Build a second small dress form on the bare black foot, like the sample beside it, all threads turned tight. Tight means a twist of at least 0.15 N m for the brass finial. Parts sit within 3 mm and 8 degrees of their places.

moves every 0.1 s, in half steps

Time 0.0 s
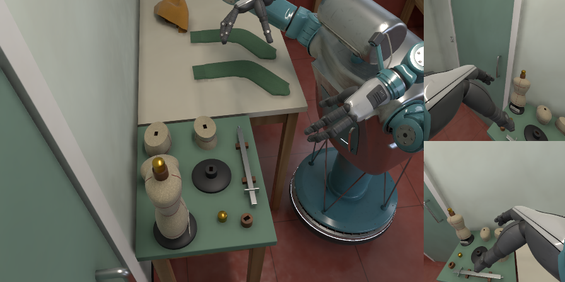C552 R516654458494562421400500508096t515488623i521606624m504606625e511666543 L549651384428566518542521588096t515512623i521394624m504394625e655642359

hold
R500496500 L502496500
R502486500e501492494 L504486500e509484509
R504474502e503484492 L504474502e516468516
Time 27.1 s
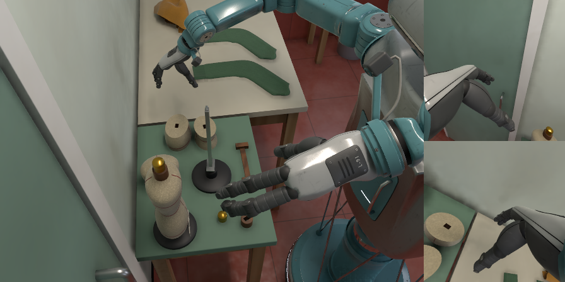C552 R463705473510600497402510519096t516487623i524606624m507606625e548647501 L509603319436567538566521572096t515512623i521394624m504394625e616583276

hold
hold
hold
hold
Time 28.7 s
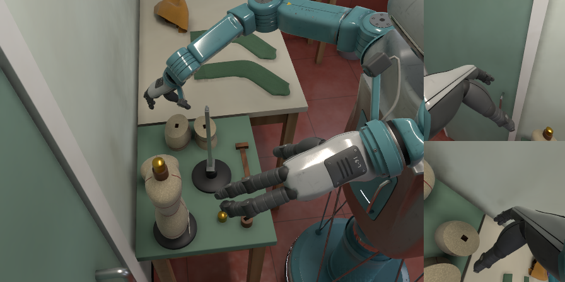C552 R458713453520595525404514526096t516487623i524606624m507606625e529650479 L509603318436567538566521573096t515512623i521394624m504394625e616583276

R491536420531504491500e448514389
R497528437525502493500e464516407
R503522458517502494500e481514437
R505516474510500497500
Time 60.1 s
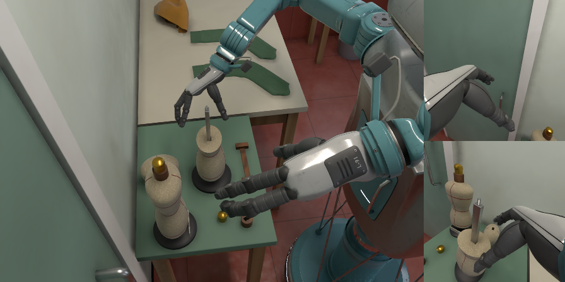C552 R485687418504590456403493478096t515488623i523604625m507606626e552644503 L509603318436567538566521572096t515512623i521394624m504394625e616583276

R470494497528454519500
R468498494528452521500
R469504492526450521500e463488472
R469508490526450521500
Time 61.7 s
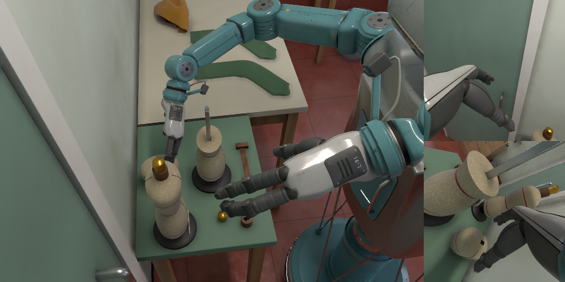C552 R459708410458590490514495401096t515488623i523604625m507606626e530655480 L509603318436567538566521572096t515512623i521394624m504394625e616583276

R485528492506472519500
R490518497505482513500
R494512497503488508500
hold
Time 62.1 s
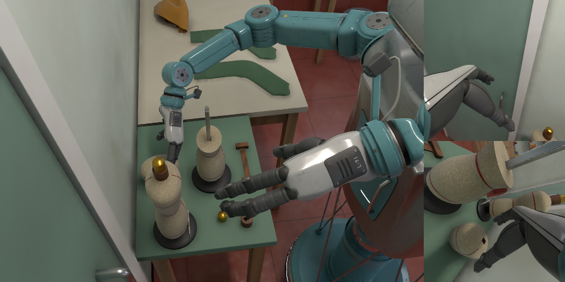C552 R457712409453587486527500404096t515488623i523604625m507606626e529659477 L509603318436567538566521572096t515512623i521394624m504394625e616583276

hold
hold
R498508500
R494518499
R492534497500500502500
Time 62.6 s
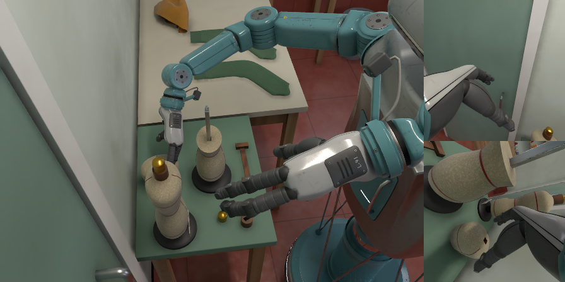C552 R456714409452587486527500404096t515488623i523604625m507606626e529660476 L509603318436567538566521572096t515512623i521394624m504394625e616583276

R488544497
R488552499
R486552496
R490544497
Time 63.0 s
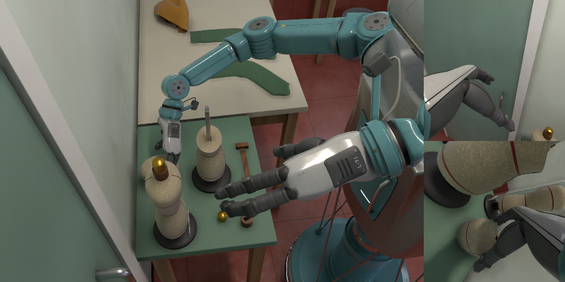C552 R454724408452586486527500404096t515488623i523604625m507606626e528666471 L509603318436567538566521572096t515512623i521394624m504394625e616583276

R494532497
R496518500e497502492
R496512500
hold
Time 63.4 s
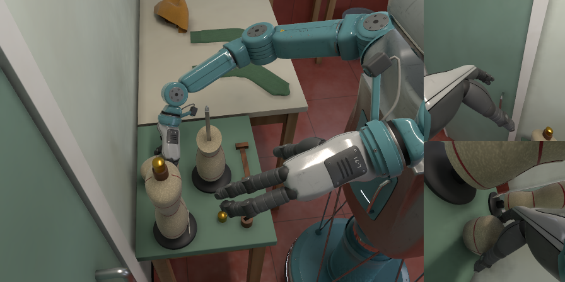C552 R453728408452586486527500404096t515488623i523604625m507606626e527668469 L509603318436567538566521572096t515512623i521394624m504394625e616583276

hold
hold
Rt500502501i500497501m500497500
Rt500504502i500495501m500495500
Rt500505501i500496500
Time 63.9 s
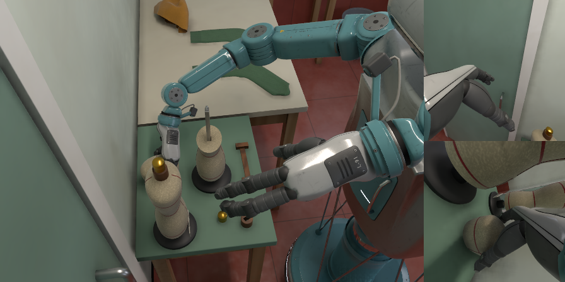C552 R453729408452586486527500404096t515490624i523601626m507604626e527668468 L509603318436567538566521572096t515512623i521394624m504394625e616583276

Rt500505501i500502500m500496500
Rt500506500i501506498m500496499
Rt500505500m500496500
Rt500504500m500495500
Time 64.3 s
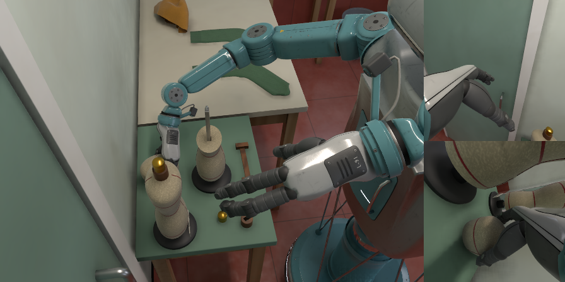C552 R453729408452586486527500404089t516497624i524603625m507598625e527668468 L509603318436567538566521572096t515512623i521394624m504394625e616583276

Rt500505500i500501500m500495500
Rt500505500m500495500
Rt499500500m500495500
Rm500499500
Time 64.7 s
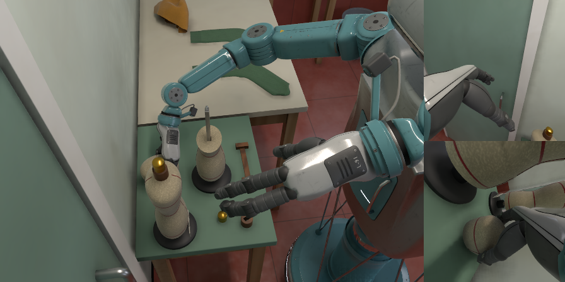C552 R453729408452586486527500404084t515500624i524604625m507593625e527668468 L509603318436567538566521572096t515512623i521394624m504394625e616583276

Rt500510501i499494502m500496500
Rt501522500i499489503m500491500
Rt501530498i499486503m500486499
Rt501526498m500485498
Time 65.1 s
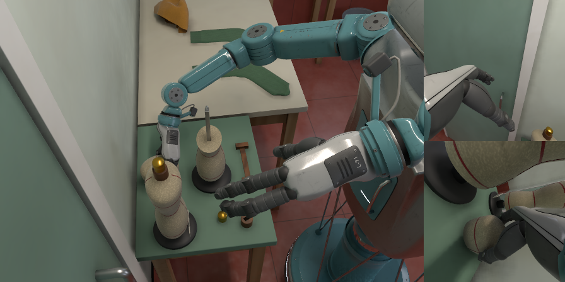C552 R453729408452586486527500404076t516504625i523597627m507593625e527668468 L509603318436567538566521572096t515512623i521394624m504394625e616583276

R500494500t501526498m500484498
R500488500500502500500
R500472498500504498500t500526498i500493501
R503454494503510494500
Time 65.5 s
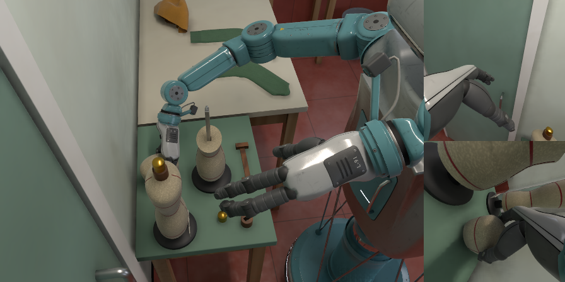C552 R453725408452587488525500403075t516504625i524595627m507593625e527667469 L509603318436567538566521572096t515512623i521394624m504394625e616583276

R505432493503516490500
R507416489504524486500
R512398485504532482500e494424517
R518384482504540482500e492412513
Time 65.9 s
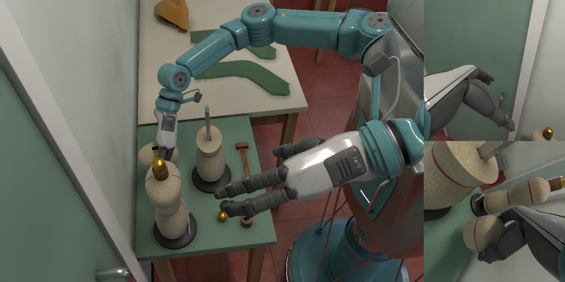C552 R455707405460592499506501400075t516504625i524595627m507593625e526655473 L509603318436567538566521572096t515512623i521394624m504394625e616583276

R523376478506548483500e497406508
R527376477506554483500e498406498
R531378475506556485500e501406490
R535384478505558491500
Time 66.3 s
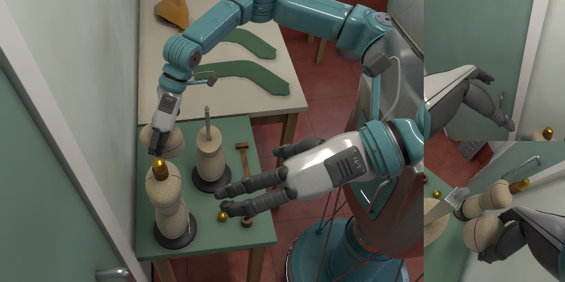C552 R461682402473595516469507405075t516504625i524595627m507593625e525635473 L509603318436567538566521572096t515512623i521394624m504394625e616583276

R536390480507560495500
R538398482506560499500
R540408484508560503500t499526498i500495501m499484499
R544416489509560505500e512426461
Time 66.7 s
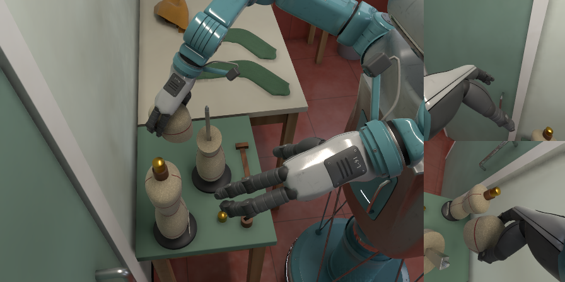C552 R470661399482593531432512427075t516504625i524595627m507593625e527619467 L509603318436567538566521572096t515512623i521394624m504394625e616583276

R545428497509560509500e515430459
R544438505509560511500e519434460
R545448511509560511500
R546458517509558511500
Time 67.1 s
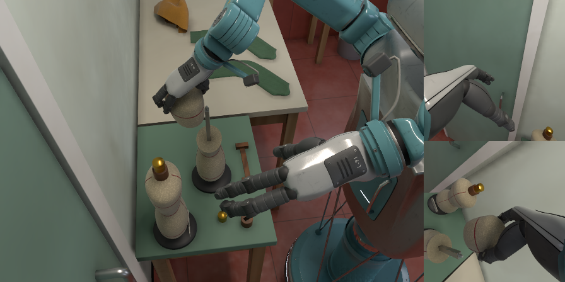C552 R480649401491590543407509463075t515504625i524596627m506593625e530606459 L509603318436567538566521572096t515512623i521394624m504394625e616583276

R544472521509554513500
R538486522509548513500
R530498521507540509500
R524504517505530507500
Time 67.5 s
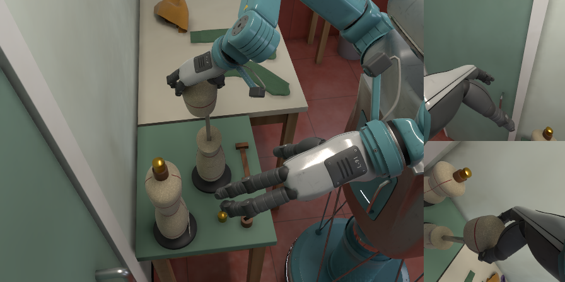C552 R487647406499587549400502495075t515504625i524596627m506593625e532600454 L509603318436567538566521572096t515512623i521394624m504394625e616583276

R517512512504520504500e505488489
R511514507502512502500e507486491
R504512502e507488493
R500510500e507490493
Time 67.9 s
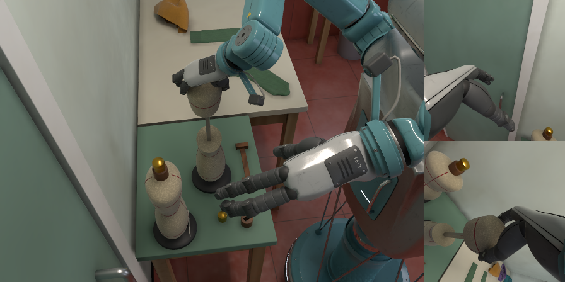C552 R489649407501587550400500503075t515504625i524596627m506593625e534598452 L509603318436567538566521572096t515512623i521394624m504394625e616582276

R500506500
hold
hold
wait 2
R500502500
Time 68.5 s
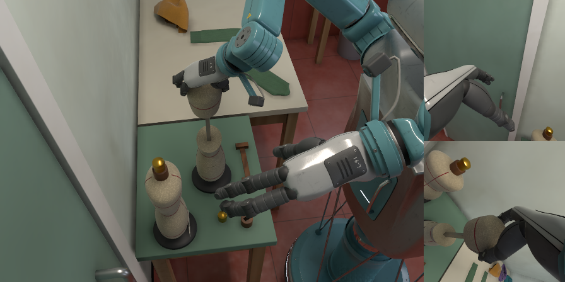C552 R489650407501587550400500503075t515504625i524596627m506593625e534597452 L509603318436567538566521572096t515512623i521394624m504394625e616583276

R502504500
R502506502500502502500
R504506502
R504508500
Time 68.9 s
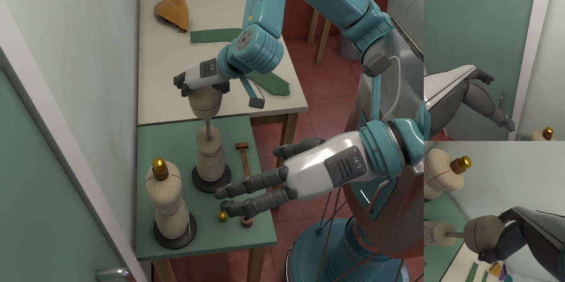C552 R490651408501587550400499503075t515504625i524596627m506593625e534597452 L509603318436567538566521572096t515512623i521394624m504394625e616583276

R502510500
R500512500
R500512500
R500510500
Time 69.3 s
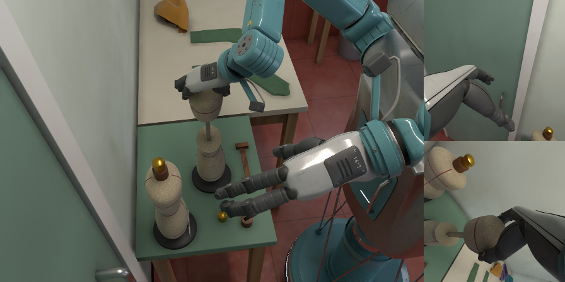C552 R490654408501587550400499503075t515504625i524596627m506593625e533598452 L509603318436567538566521572096t515512623i521394624m504394625e616583276

R500510500
R500510500
R500510500
R500510500
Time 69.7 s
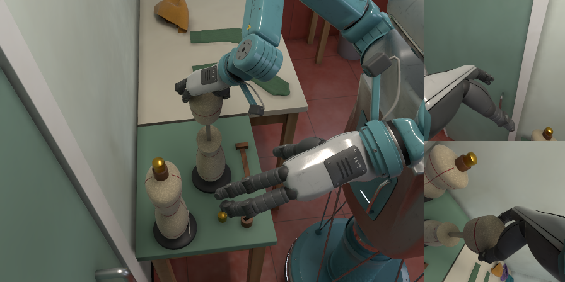C552 R490656408501587550400499503075t515504625i524596627m506593625e533599452 L509603318436567538566521572096t515512623i521394624m504394625e616583276

R500508500
hold
Rt498526498i500495501
hold
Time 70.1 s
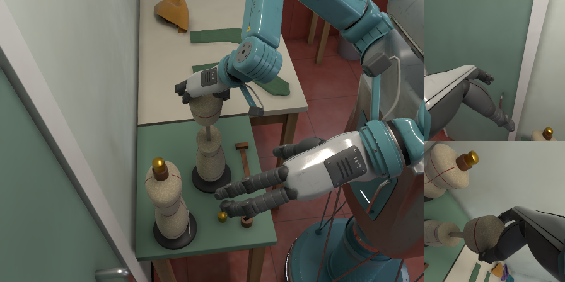C552 R490657408501587550400499503075t515505625i524596627m506593625e532600452 L509603318436567538566521572096t515512623i521394624m504394625e616583276

hold
R500506500
R500516500
R502530500t501525498m500483498
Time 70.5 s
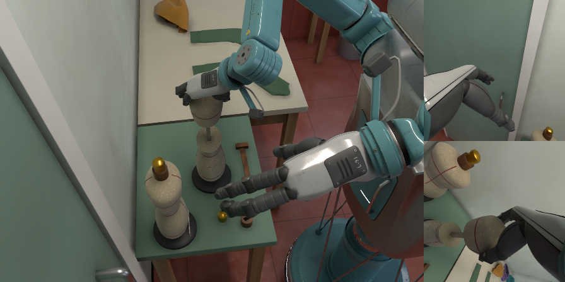C552 R490659408501587550400499503075t514505625i524596627m506594625e532601452 L509603318436567538566521572096t515512623i521394624m504394625e616583276

R502544498
R500558498
R500568498e481526486
R500568500500502500500e483524486
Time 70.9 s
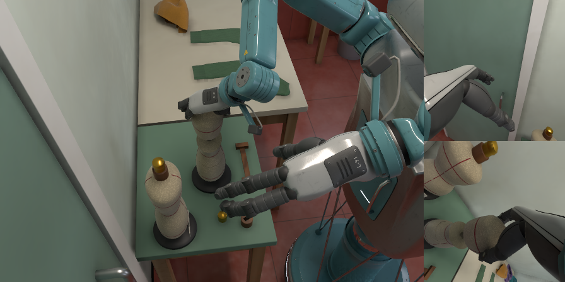C552 R490672408501587550400500504075t515505625i524596627m507593625e528605451 L509603318436567538566521572096t515512623i521394624m504394625e616583276

R500562498
R500550500
R500538500
R500524500
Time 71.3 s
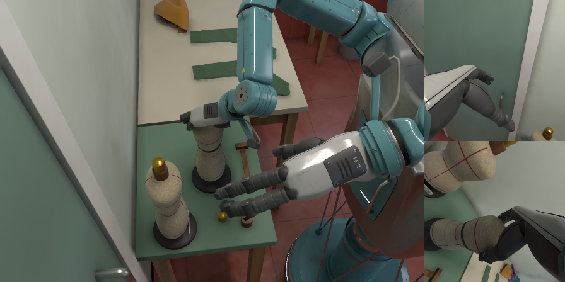C552 R490682408502587550400500504075t515505625i524596627m507593625e525610449 L509603318436567538566521572096t515512623i521394624m504394625e616583276

R500514498
R500506500
R500504500
hold
hold
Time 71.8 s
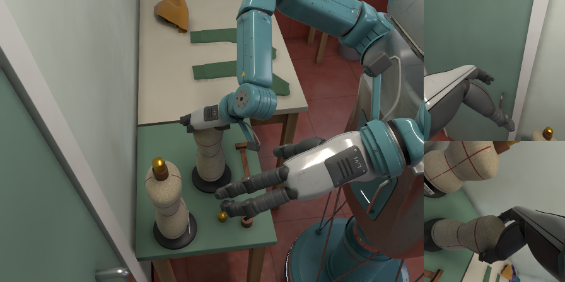C552 R490683407502587550400499504076t514504625i524597627m507593625e525612449 L509603318436567538566521572096t515512623i521394624m504394625e616583276

Rt501519499i499496501m500487499
R500500500t500506500i500499500m500496500
Rt500499500i501500500m500501500
Rt500499500i500501500m500501500
Rt500499500i500502500m500502500
Rt500499500i500502499m500502500
Rt500494500i500502499m500506500
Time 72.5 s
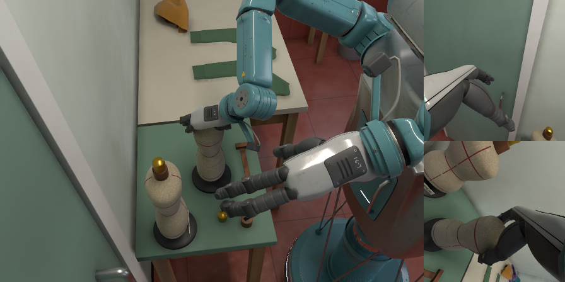C552 R490683407502587550400499504082t514501624i524599626m507596625e525611449 L509603318436567538566521572096t515512623i521394624m504394625e616583276

Rt501487499i500505499m500510500
Rt501486497i500508497
Rt501492498
Rt500499500i500503499
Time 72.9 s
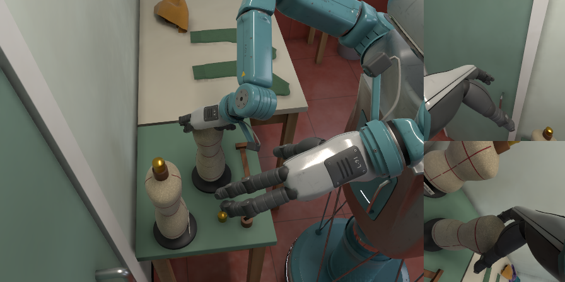C552 R490684407502587550400499504096t515486622i524605624m507605625e525611449 L509603318436567538566521572096t515512623i521394624m504394625e616583276

hold
R500496498
R500490496
R501482490
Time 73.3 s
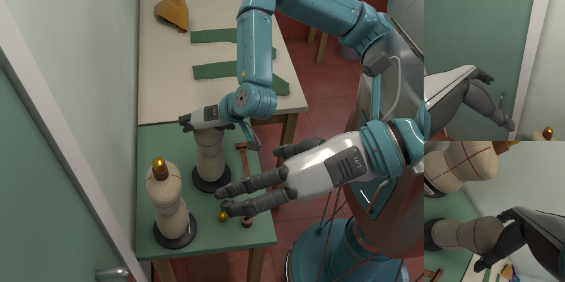C552 R490683407502587550400499504096t515488623i524606624m507606625e525611448 L509603318436567538566521572096t515512623i521394624m504394625e616583276

R500474486
R498466480
R499462476
R502466468500496500500
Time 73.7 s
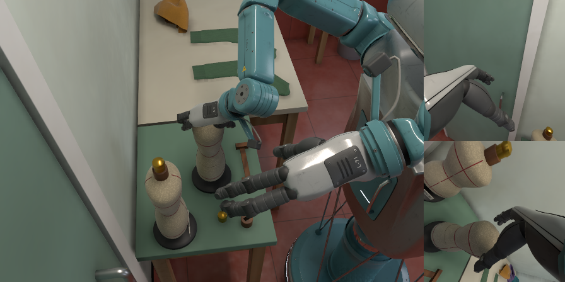C552 R490676403502587550400499504096t515488623i524606624m507606625e526609446 L509603318436567538566521572096t515512623i521394624m504394625e616583276

R505476460500488502500e507484475
R509496457500482502500e503492474
R515518453500476502500e497504473
R522546452500470502500e491516473
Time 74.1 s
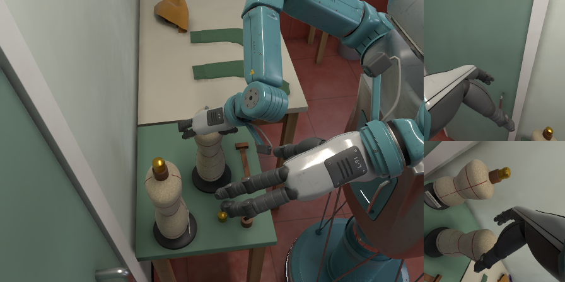C552 R492675394495587550400498493096t515488623i524606624m507606625e526607441 L509603318436567538566521572096t515512623i521394624m504394625e616583276

R528568451500464504500
R534586449500460504500
R540596450500458504500e475558471
R546602453500458504500e471584473 Le502498500
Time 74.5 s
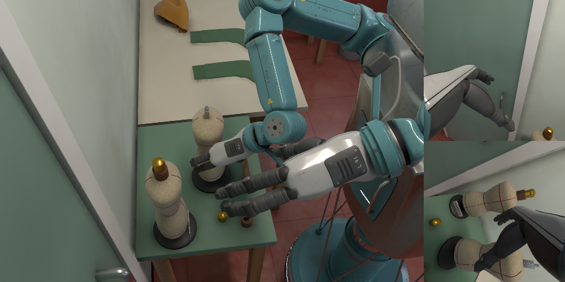C552 R498691384479586546406496465096t515488623i524606624m507606625e523615434 L509603318436567538566521572096t515512623i521394624m504394625e616583276

R550602453500460504500e473598471
R553600456500464504500e479608471
R555596456500466504500e487612472
R553588460499470506500e495608473
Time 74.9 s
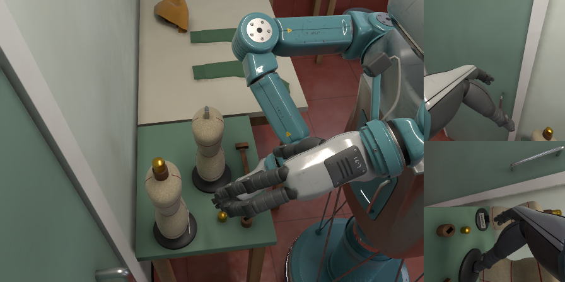C552 R508712374465585539419493442096t515488623i524606624m507606625e518637428 L509603318436567538566521572096t515512623i521394624m504394625e616582276

R548578463499474506500e502602480
R542562470500480504500e508588487
R533548478500484504500e511572493
R522534484500488504500e508550497
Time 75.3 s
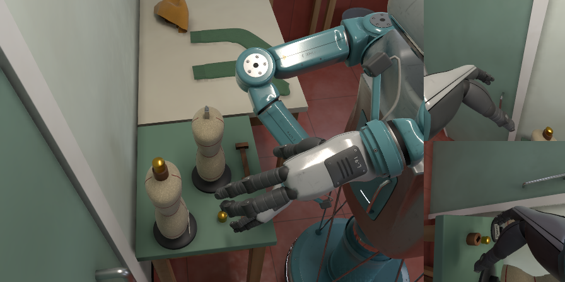C552 R517726367456584533429490430096t515488623i524606624m507606625e519656425 L509603318436567538566521572096t515512623i521394624m504394625e616583276

R515522490500492502500e506534499
R507510495
hold
hold
